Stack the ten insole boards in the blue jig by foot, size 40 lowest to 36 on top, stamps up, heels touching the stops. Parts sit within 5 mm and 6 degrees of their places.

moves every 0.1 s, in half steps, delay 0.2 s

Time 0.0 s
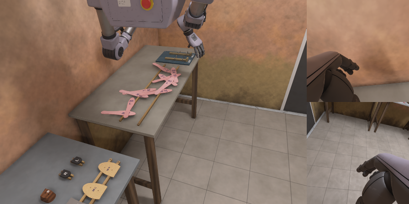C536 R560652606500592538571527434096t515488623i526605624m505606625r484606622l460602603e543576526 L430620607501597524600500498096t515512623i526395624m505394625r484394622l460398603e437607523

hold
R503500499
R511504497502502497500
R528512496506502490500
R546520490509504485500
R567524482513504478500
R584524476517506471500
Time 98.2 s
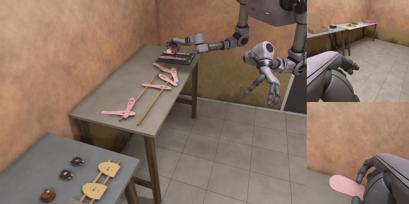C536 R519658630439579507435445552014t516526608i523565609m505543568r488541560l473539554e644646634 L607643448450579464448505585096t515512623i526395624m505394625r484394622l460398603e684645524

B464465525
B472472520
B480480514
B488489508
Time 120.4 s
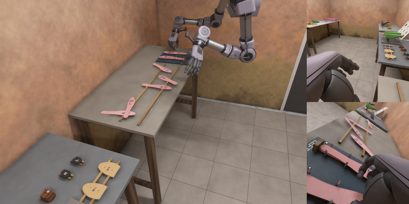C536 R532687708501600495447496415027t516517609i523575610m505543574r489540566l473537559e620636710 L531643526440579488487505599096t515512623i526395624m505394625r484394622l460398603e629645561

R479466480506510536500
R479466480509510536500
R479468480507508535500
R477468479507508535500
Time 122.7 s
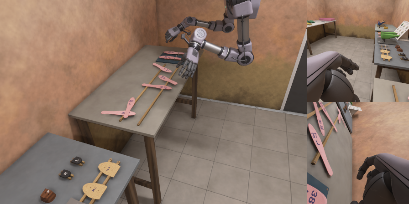C536 R516667691441579518440473425027t516517609i523575610m505543574r489540566l473537559e635641685 L521643519439579491492505600096t515512623i526395624m505394625r484394622l460398603e621645549

B521564467
B521563467
B521561467
B519558469
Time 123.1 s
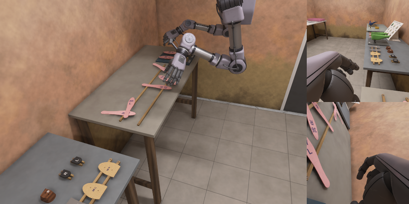C536 R510667675444579524432472432027t516517609i523575610m505543574r489540566l473537559e627641654 L498643503439579497502506600096t515512623i526395624m505394625r484394622l460398603e597645521

B517552473
B514543478
B510532483
B507522488
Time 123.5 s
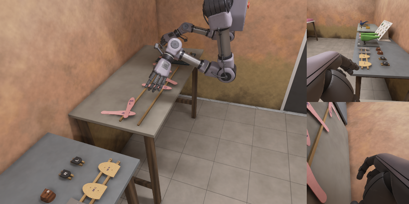C536 R504667663446579529427472438027t516517609i523575610m505543574r489540566l473537559e620641634 L477643492438579502511506599096t515512623i526395624m505394625r484394622l460398603e579645503

B503510495
hold
hold
hold
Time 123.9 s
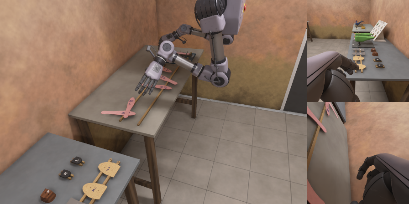C536 R502667659447579531425472440027t516517609i523575610m505543574r489540566l473537559e618642628 L470643490439579504514506599096t515512623i526395624m505394625r484394622l460398603e574645498

hold
hold
hold
R497506501498500496500t500501500i500499500
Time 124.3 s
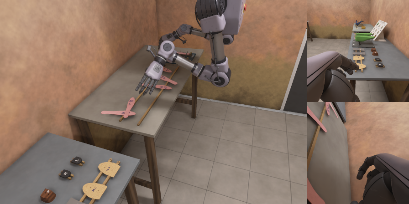C536 R502667660447579531425473440027t516517609i523575610m505543574r489540566l473537559e618641628 L471643490439579504513505599096t515512623i526395624m505394625r484394622l460398603e574645499

R494514499495502490500
R487524499488502481500
R482534499484502476500
R481538500481504473500
R482542499481504470500
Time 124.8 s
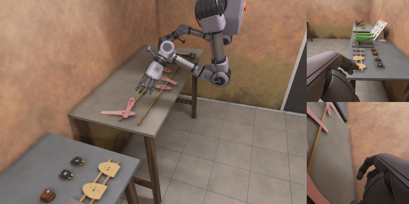C536 R501671659455585526422476442026t516518609i523574610m505543574r489540566l473537559e610643628 L471643490439579504513506599096t515512623i526395624m505394625r484394622l460398603e574645498

R480542498481504470500
R479542499480504472500
R481542500480502472500
R481542500480502472500
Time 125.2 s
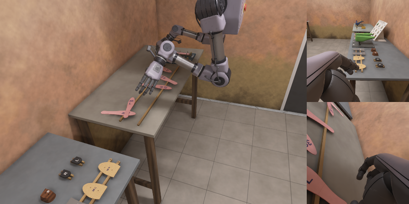C536 R498679659472595516417484446026t516518609i523574610m505543574r489540566l473537559e600644627 L471643490439579504513506599096t515512623i526395624m505394625r484394622l460398603e574645498

R479542499481504473500
R482540499483504474500
R487530499486502480500
R491520499490502485500
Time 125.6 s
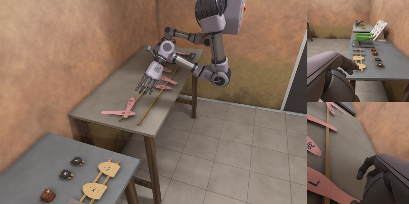C536 R494690658494600500413495450026t516518609i523574610m505543574r489540566l473537559e582642629 L471643490439579504513506599096t515512623i526395624m505394625r484394622l460398603e574645498

hold
hold
R502500501
hold
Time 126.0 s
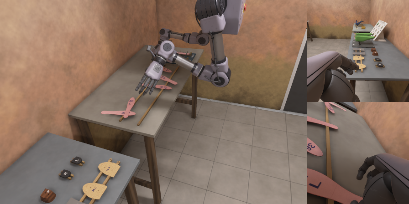C536 R493693658503600495413500451026t516518609i523574610m505543574r489540566l473537559e577640630 L471643490439579504513506599096t515512623i526395624m505394625r484394622l460398603e574645498

hold
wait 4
R500508500
R500518500
R500532500
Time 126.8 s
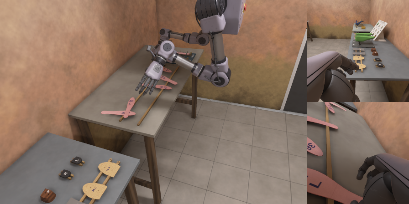C536 R493694658503600495413500451026t516518609i523574610m505543574r489540566l473537559e578640630 L471643490439579504513505599096t515512623i526395624m505394625r484394622l460398603e574645498

R500542500
R500542500
R500532500
R500520500500500500500
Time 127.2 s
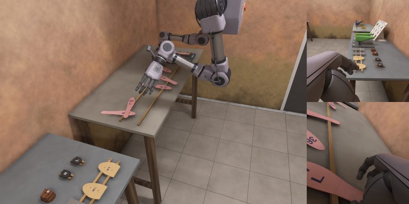C536 R493702658503600495413500451026t516518609i523574610m505543574r489540566l473537559e576640629 L471643490439579504513506599096t515512623i526395624m505394625r484394622l460398603e574645498

R500510500
hold
hold
R500500500
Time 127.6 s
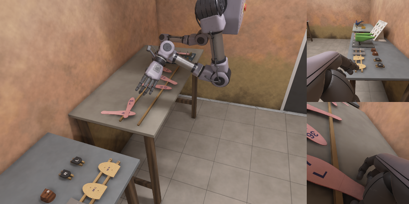C536 R493705658503600495413500451026t516518609i523574610m505543574r489540566l473537559e575640629 L471643490439579504513505599096t515512623i526395624m505394625r484394622l460398603e574645498

hold
Rt500502500i500498500
Rt500506500i500495500
hold
Ri500495500
Ri500495500
Rt500501500i500495500
Rt500499500i500499500
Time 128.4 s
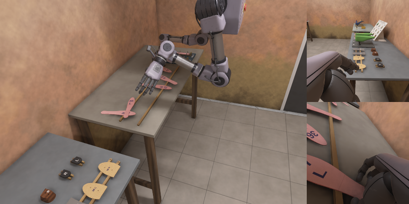C536 R493705658503600495413500451017t516524609i523569610m505543574r489540566l473537559e575640629 L471643490439579504513505599096t515512623i526395624m505394625r484394622l460398603e574645498

Rt500502499i500496498r500500499
Rt500505498i500494497m500500497r500500497l500500498
hold
Rt500505499i499495499m500500497r500500497l500500497
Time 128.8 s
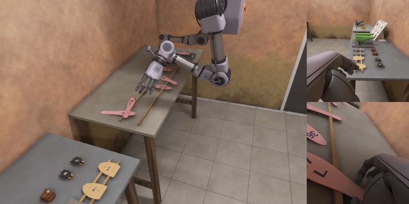C536 R493705658503600495413500451015t516524609i523566610m505543574r489540566l473537559e575640629 L471643490439579504513505599096t515512623i526395624m505394625r484394622l460398603e574645498

R500496500t500500501i500501502m500500503r500500503l500500502
R500488500t500502502i500498503r500500503
R500470500t500503501i500497502m500500503
R502452501t500505500
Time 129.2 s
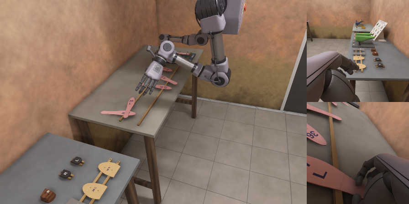C536 R493704658503600495413500451006t516530607i522559608m505543571r489540563l473537557e575640629 L471643490439579504513505599096t515512623i526395624m505394625r484394622l460398603e574645498

R503442502499504502500t500505500i500495500
R507442504495510504500t500504500i500495500
R512454507493520508500t500503500i500495500
R517464510493530512500t500503500i500496500
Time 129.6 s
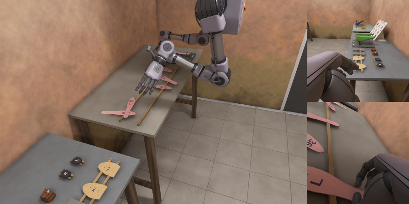C536 R493694658502600494412499453000t516534608i522555610m505543574r489540566l473538560e580641630 L471643490439579504513505599096t515512623i526395624m505394625r484394622l460398603e574645498

R523470509493534515500t500504500
R523472509492534516500t500504500
R523474509494534517500t500504500
R523474509495534516500t500505500
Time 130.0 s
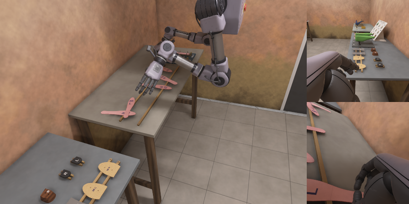C536 R496687660493599491405491470000t516537609i521551610m505543574r489540566l473538560e590642631 L471643490439579504513505599096t515512623i526395624m505394625r484394622l460398603e574645498

R523474509497536517500t500502499i500497498
R520474510499536518500t500502498m500500497r500500498l500500498
R521474508499534518500r500500497l500500497
R522474506500534516500i500497498m500500497r500500497
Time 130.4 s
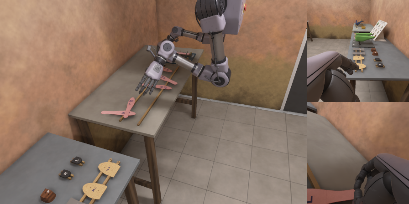C536 R501680662477597491403477498000t515540609i521551610m505543574r489540566l473538560e607643628 L471643490439579504514505599096t515512623i526395624m505394625r484394622l460398603e574645498

R523474509501534517500m500500497r500500497l500500498
R522474506503536518500m500500497r500501498l500501498
R520476505504534516500
R520476505504536516500r500501499
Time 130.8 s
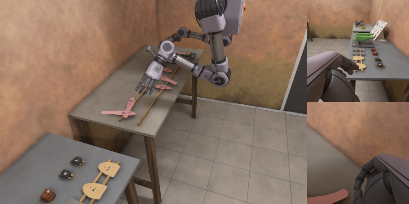C536 R504675664466594497408467519000t515540608i521550609m505543571r489540562l473538557e615643624 L471643490439579504513505599096t515512623i526395624m505394625r484394622l460398603e574645498

R519474507505534515500
R519474507507534516500
R519474507507536516500
R520476505510536515500
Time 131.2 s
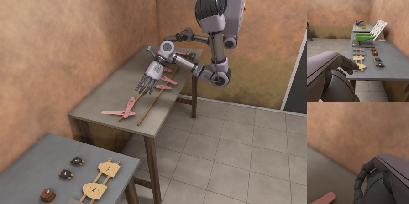C536 R509669666455589511421455541000t515540608i521550609m505543569r488541561l473538555e620644610 L471643490439579504513505599096t515512623i526395624m505394625r484394622l460398603e574645498

R519476507511536513500
R519478504509534512500
R512482503508526510500
R508488502508516507500
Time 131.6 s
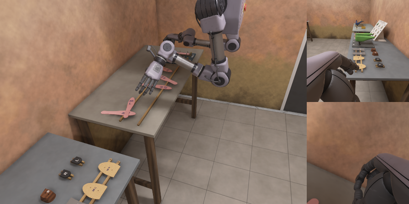C536 R513663668451582529439444557000t515540608i521550609m505543569r488541561l473538555e621644599 L471643490439579504513506599096t515512623i526395624m505394625r484394622l460398603e574645498

R503494502504510505500
Ri500498499
R500500500500500500500
hold
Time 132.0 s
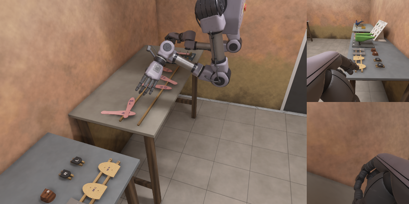C536 R514661668451579537448439560000t515540608i521550609m505543569r488541561l473538555e621644598 L471643490439579504513505599096t515512623i526395624m505394625r484394622l460398603e574645498

hold
R498504499498494499500t500501499
R498508496496488495500t500495501i501506501m500500501r500500501l500500501
R496514491493480491500t500482504i502520504m500500504r500499503l500499503
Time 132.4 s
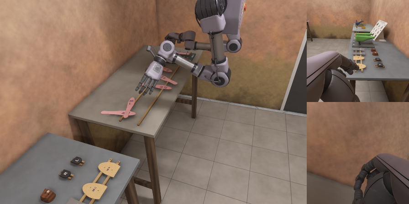C536 R514661668451579537448440560000t515540608i521550609m505543569r488541561l473538555e622644598 L471643490439579504513505599096t515512623i526395624m505394625r484394622l460398603e574645498

R495520485492472490500t500476504i502529504m500500505r500499505l500499504
R492524481493466489500t500479503i502524502m500500504
R492524481494466487500t500488501i501512500l500500502
R491524480492464486500t500495500m500500501
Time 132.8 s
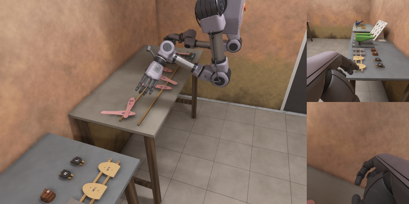C536 R513664666450583527437445555015t515525612i523568613m505543572r489540564l473538558e622644599 L471643490439579504513506599096t515512623i526395624m505394625r484394622l460398603e574645498

R491526480492464486500
R491526483495464485500
R491526483495466485500
R491524480496464484500
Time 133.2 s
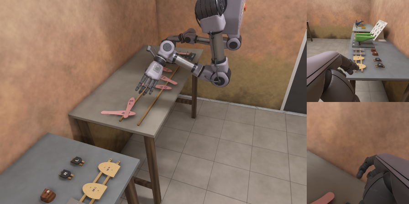C536 R512669661454588511420454539033t515513612i524580613m505543574r489540566l473538560e624644608 L471643490439579504513505599096t515512623i526395624m505394625r484394622l460398603e574645498

R491524480496464484500
R491524480498464485500
R491526480498466485500
R491526480499466486500
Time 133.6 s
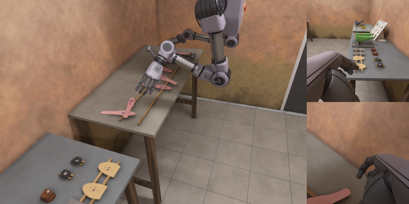C536 R510675657463593498408464518033t515513612i524580613m505543574r489540566l473538560e622643618 L471643490439579504513505599096t515512623i526395624m505394625r484394622l460398603e574645498

R489524479499466486500
R491524480502464485500
R489524479502466485500
R489526479504466486500
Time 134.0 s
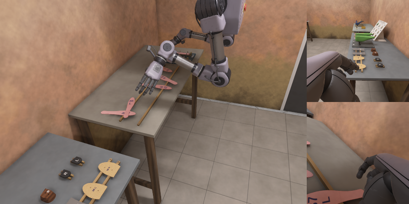C536 R509681652475596490404474494033t515513612i524580613m505543574r489540566l473538560e616643624 L471643490439579504513506599096t515512623i526395624m505394625r484394622l460398603e574645498

R489526479505466484500
R489526479505466484500
R490524478507466485500
R490526478507466488500
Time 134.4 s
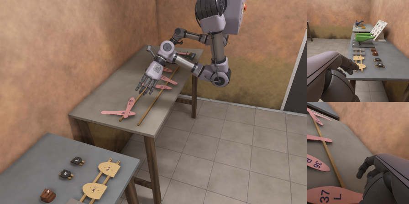C536 R507686648488599488406485469033t515513612i524580613m505543574r489540566l473538560e605644625 L471643490439579504513506599096t515512623i526395624m505394625r484394622l460398603e574645498

R490524478507468488500
R493518484506474490500
R496510488504482493500
R499506495502490497500
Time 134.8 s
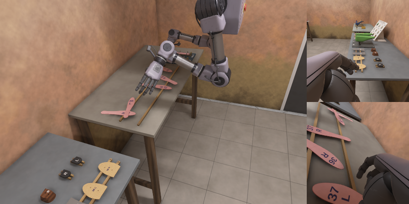C536 R505692643501600492416497445033t515513612i524580613m505543574r489540566l473538560e591645621 L471643490439579504513506599096t515512623i526395624m505394625r484394622l460398603e574645498

hold
hold
hold
R500508500
